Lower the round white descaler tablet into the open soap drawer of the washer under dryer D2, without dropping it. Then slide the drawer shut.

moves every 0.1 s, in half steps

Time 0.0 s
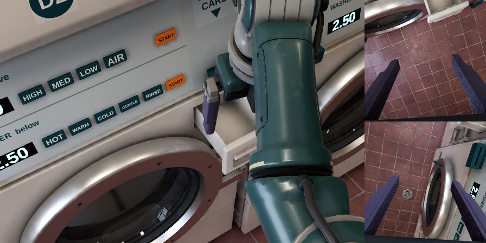C553 R589609379481598494437493577080e651573389 L512616337495598521596499526080e521577273

hold
L500504509502498501500
L502508523504496502500
L505516549509494504500
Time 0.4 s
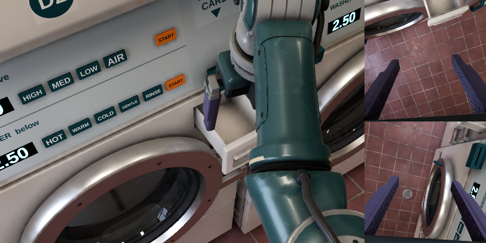C553 R589609379482598494437493577080e651573389 L512617341494597523596500528080e521577274

L506524574514490507500
L508530593519486507500
L509532600521484508500
L508534602520484510500
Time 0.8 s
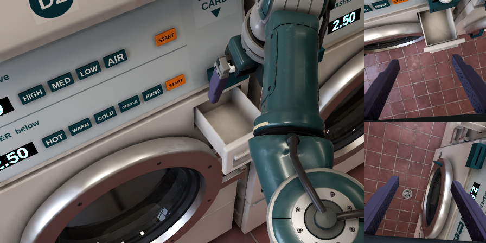C553 R589609379482598494437493577080e651573389 L514624360486593533593501538080e522582285

L508534602522484510500
L508534602522486510500
L508530597521486508500
L505524580517488506500
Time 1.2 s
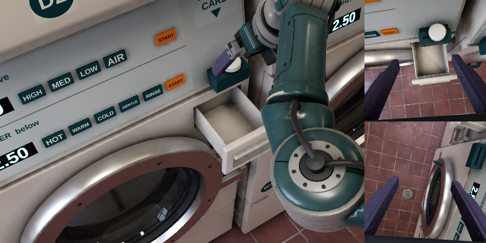C553 R589609379482598494437493577080e651573389 L516630381476587544588500547080e525588298

L504518555513490506500
L501510530
L501504512504498502500
hold
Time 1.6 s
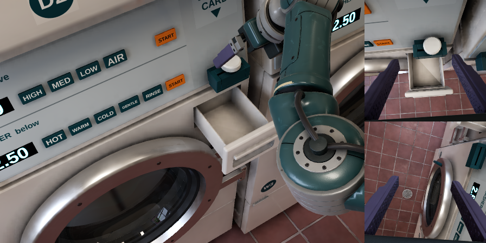C553 R589609379482598494437493577080e651573389 L516632386473584547586500550080e528590304

hold
L499500502500500500476
L498510508
L498522517
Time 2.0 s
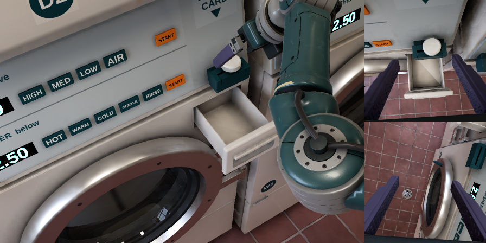C553 R589609379481598494437493577080e651573389 L516634387473584547586500550078e528590304

L497536525
L496546531
L495548533
L496546531
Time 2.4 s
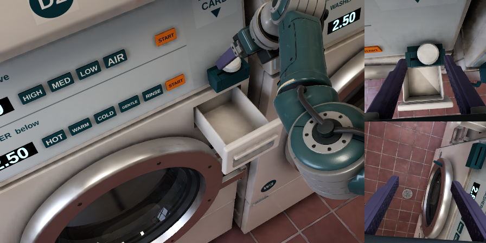C553 R589609379482598494437493577080e651573389 L515643394473584546586500550056e532593310

L494538526
L493530519
L494522513
L496518509
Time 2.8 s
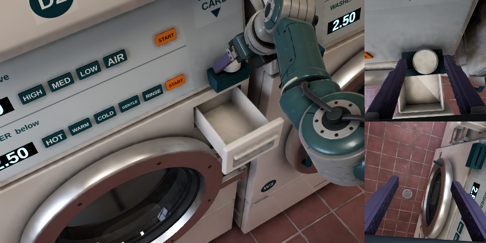C553 R589609379482598494437493577080e651573389 L514649398473584547587500550056e536595314

L497510507
L498504504
hold
L500500500502500501481
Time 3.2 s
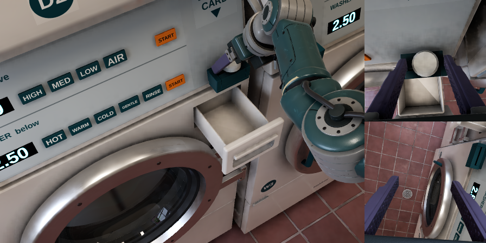C553 R589609379482598494437493577080e651573389 L514650398473584547586500550056e537595316

hold
hold
hold
hold
